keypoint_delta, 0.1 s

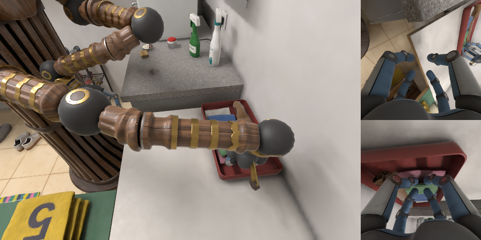R 182 555 342, -1 89 45, -71 -32 63, 28, tips 0 -23 179, 24 0 179, 0 24 179, -24 0 179. L -330 534 532, 65 74 -17, 68 -47 56, 53, tips 0 37 179, 37 0 179, 0 -36 179, -37 0 179. Base. Camera 1419, -4 74 68, 100 5 0

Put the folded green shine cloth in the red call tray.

R500497499504505486498505493i500500500m500501500r500499500 L500500500497502497503498502i500500500m500500500r500500500 B500500500
